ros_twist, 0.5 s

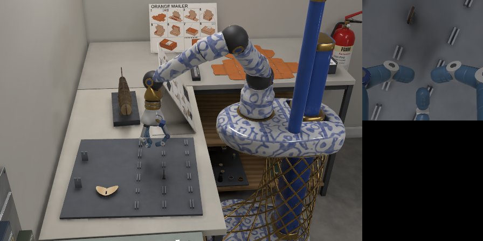R 508 206 102, 5 26 -96, 99 -16 1, 24, tips 0 -20 132, 17 10 132, -17 10 132. Base. Camera 518 1509 1030, -8 -84 -53, -100 9 1

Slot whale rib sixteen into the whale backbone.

twist: {linear: {x: -0.063, y: 0.141, z: -0.066}, angular: {x: -0.01, y: 0.00, z: 0.20}}
gripper: {position: 0.024}
thumb: {thumb_x: 0.000, thumb_y: 0.000, thumb_z: 0.000}
index: {index_x: 0.000, index_y: 0.000, index_z: 0.000}
middle: {middle_x: 0.000, middle_y: 0.000, middle_z: 0.000}
cmd_vel: {linear: {x: 0.000, y: 0.000}, angular: {z: 0.000}}
